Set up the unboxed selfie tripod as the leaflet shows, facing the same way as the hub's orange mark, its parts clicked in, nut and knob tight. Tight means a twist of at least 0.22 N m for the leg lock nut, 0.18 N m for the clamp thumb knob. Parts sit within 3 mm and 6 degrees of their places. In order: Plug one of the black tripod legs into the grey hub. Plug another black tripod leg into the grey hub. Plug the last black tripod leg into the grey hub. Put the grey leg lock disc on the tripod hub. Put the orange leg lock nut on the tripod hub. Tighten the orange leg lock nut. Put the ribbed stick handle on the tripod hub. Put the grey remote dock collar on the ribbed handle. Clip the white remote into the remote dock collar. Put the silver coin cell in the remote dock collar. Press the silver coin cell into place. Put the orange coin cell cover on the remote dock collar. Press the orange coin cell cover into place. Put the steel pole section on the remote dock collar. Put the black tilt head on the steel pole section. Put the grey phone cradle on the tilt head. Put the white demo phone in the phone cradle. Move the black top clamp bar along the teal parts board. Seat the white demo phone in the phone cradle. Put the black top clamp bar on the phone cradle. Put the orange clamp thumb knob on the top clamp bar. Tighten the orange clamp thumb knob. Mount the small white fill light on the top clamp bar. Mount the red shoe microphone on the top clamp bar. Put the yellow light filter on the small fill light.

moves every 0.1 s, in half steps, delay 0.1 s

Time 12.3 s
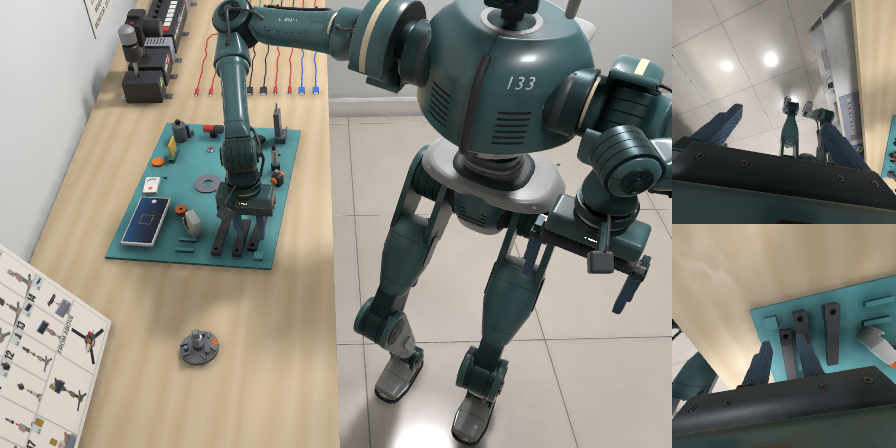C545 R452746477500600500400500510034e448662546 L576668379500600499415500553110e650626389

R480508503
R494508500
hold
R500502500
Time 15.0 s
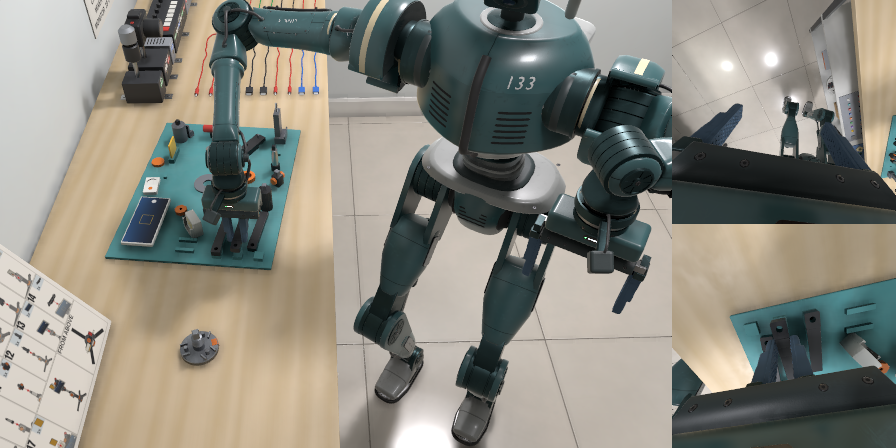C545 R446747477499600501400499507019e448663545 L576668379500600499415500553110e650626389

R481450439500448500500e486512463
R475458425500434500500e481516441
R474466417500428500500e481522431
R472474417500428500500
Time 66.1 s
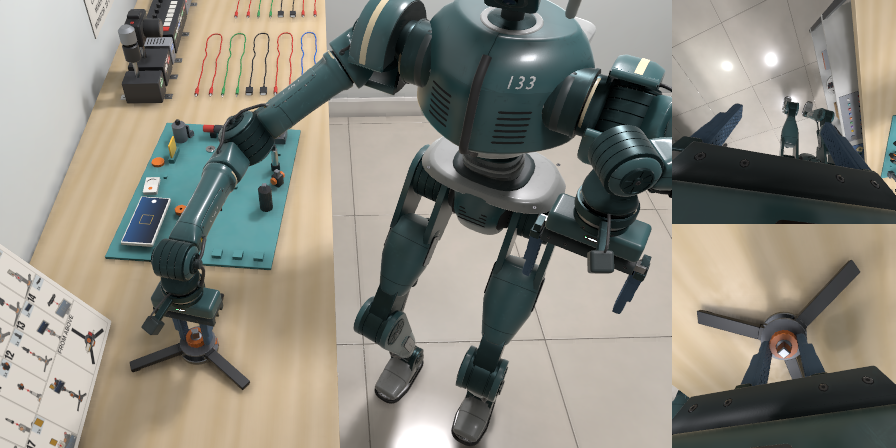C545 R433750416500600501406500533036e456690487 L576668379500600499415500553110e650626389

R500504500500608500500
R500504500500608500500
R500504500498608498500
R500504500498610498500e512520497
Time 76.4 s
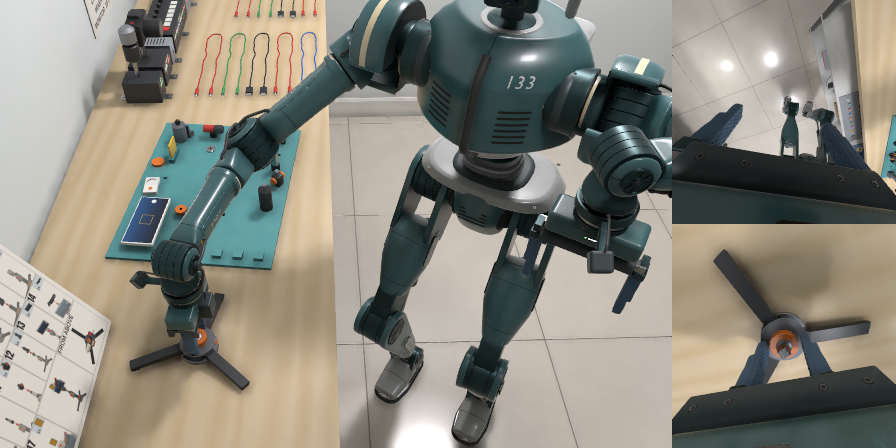C545 R433750415500600500487500599045e457692486 L576668379500600499415500553110e650626389

R500500500500392500500
R500500500500392500500
R500500500498392502500
R500500500498390500500
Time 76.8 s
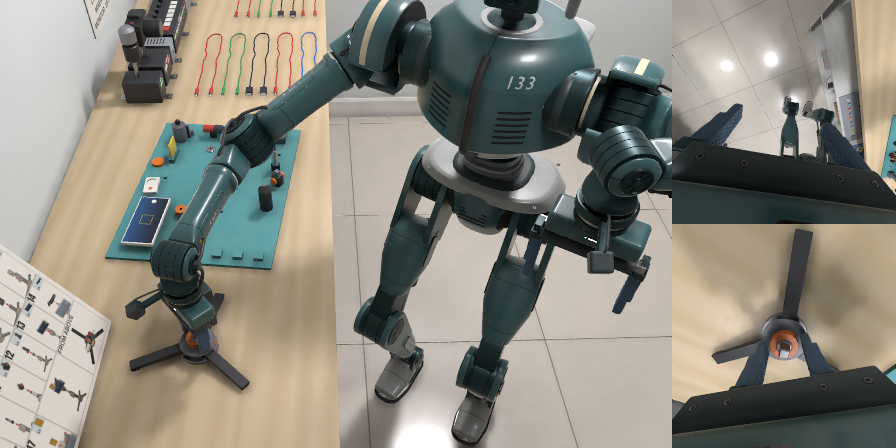C545 R433750416500600501426500567045e456691486 L576668379500600499415500553110e650626389

R500500500500392500500
R498500500500392500500
R500500500500392500500
R500500500500392500500
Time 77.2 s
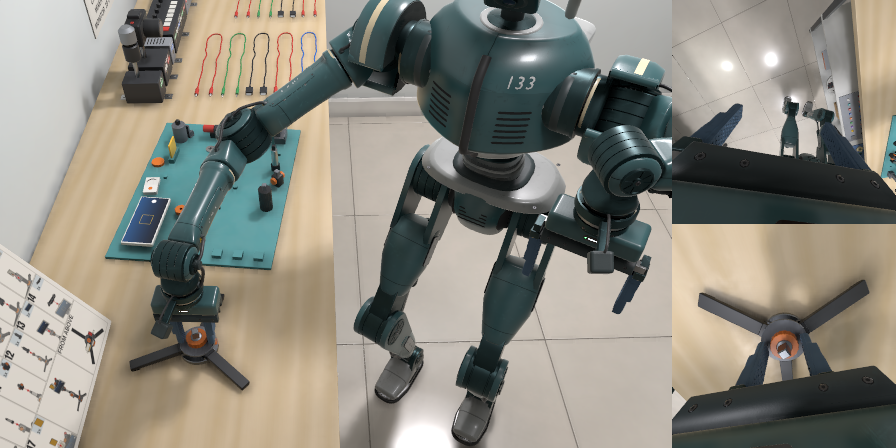C545 R433750416500600501400500494045e455688487 L576668379500600499415500553110e650626389

R500500500500392500500
R500500500500392500500
R500500500500392500500
R500500500498392500500e498498502
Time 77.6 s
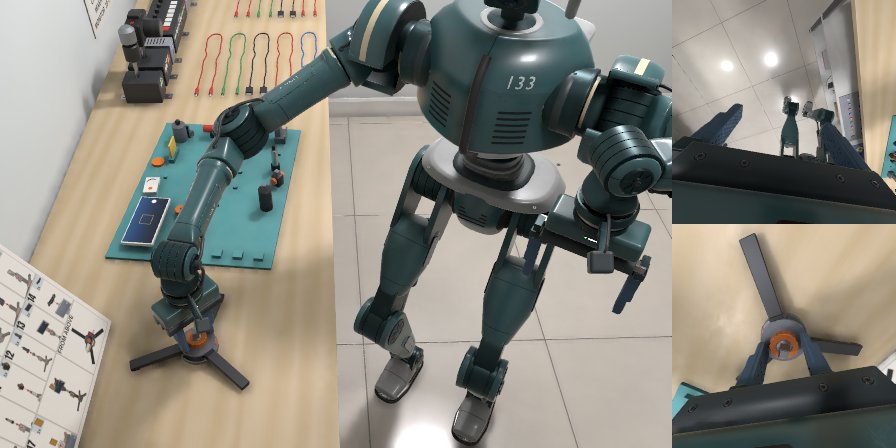C545 R433750416500600501435501424045e453686487 L576668379500600499415500553110e650626389

R500500500498392500500
R500500500500392500500
R500500500500420502500
R500500500500464500500
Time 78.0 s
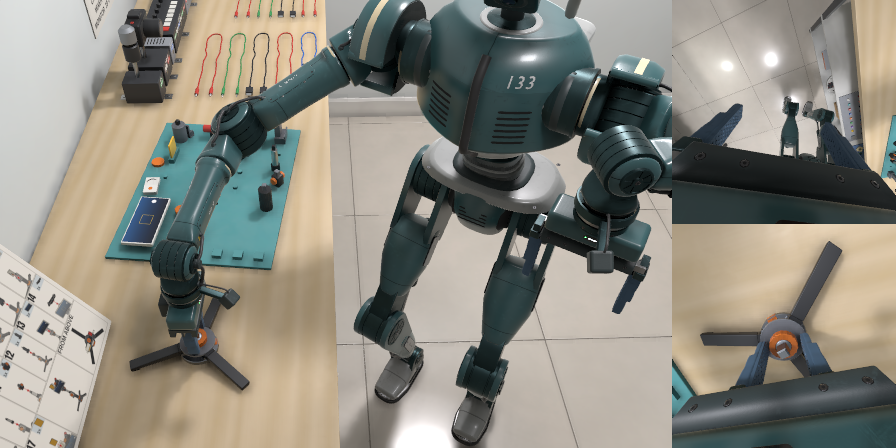C545 R433750416500600500507500400045e453684487 L576668379500600499415501553110e650626389

hold
R500500500500500500460
R502500500500500500460
R500500500500500500460
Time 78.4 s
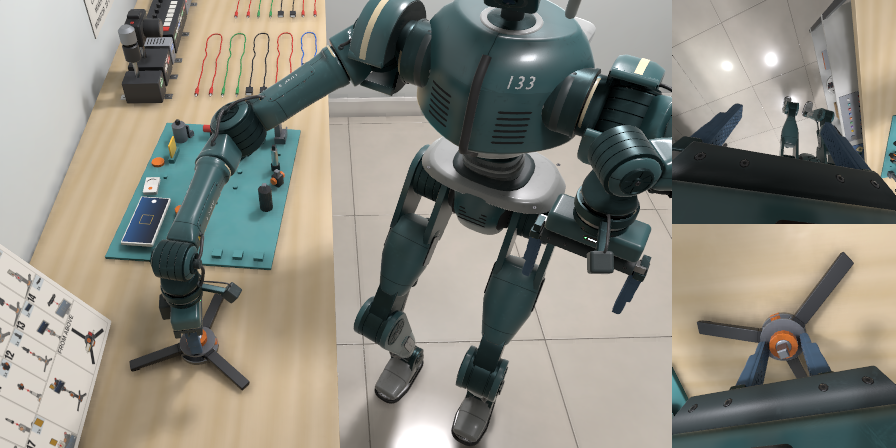C545 R433750416500600500516500401040e453684487 L576668379500600499415500553110e650626389

R500500498500500500463
hold
R500500500500528500500
R500502500500572500500
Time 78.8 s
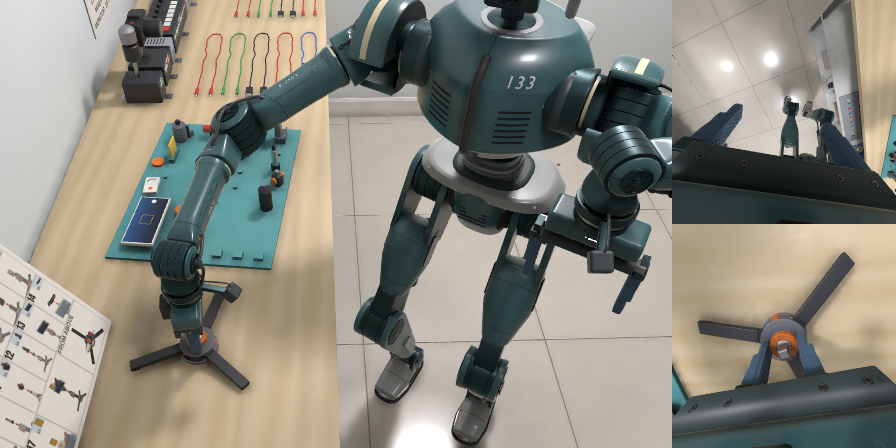C545 R433750416500600500514500401036e453684487 L576668379500600499415500553110e650626389

R500504500500600500500
R500504500500606500500
R500504500500608500500
R500504500500610498500
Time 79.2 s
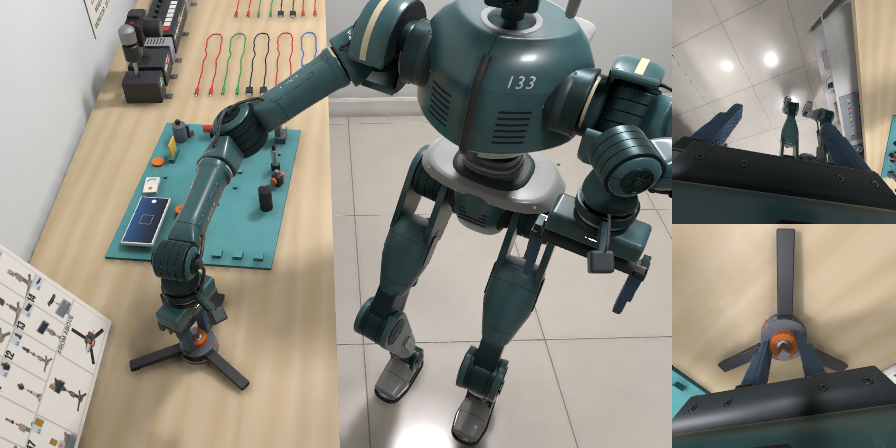C545 R433750416500600500445500416036e453685487 L576668379500600499415500553110e650626389

R500504500500608498500
R500506500500608498500e510516498
R500506500500608498500
R500506500500608498500
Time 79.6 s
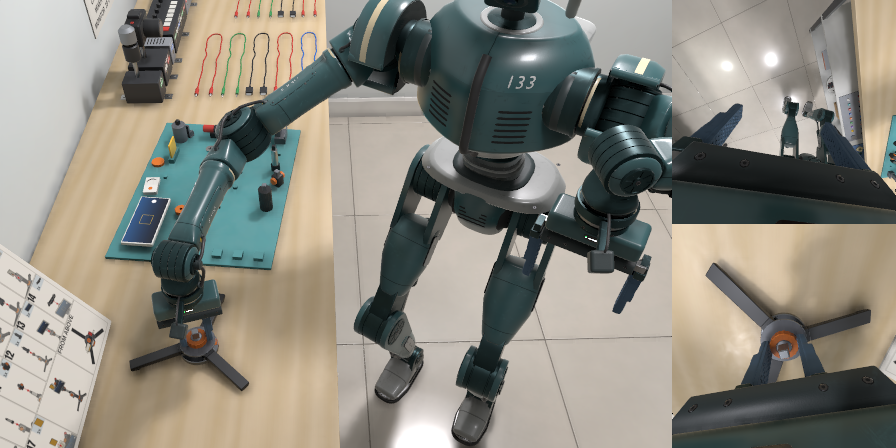C545 R433750415500600500402500481036e454687487 L576668379500600499415500553110e650626389

R502506500500608498500
R502506500500610498500
R502506502500610498500
R502506500500610498500
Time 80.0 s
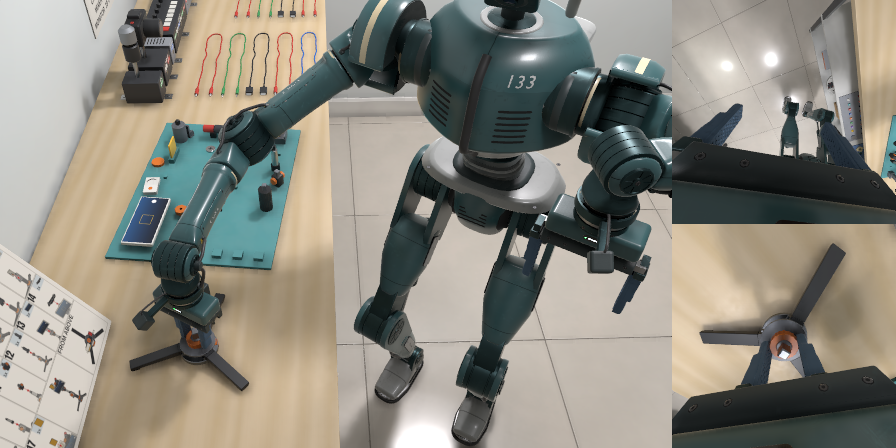C545 R433751415500600501418499557036e456690486 L576668379500600499415500553110e650626389

R502506500498608498500
R502506500498608498500
R502506500500608498500e512520499
R502506500498608498500
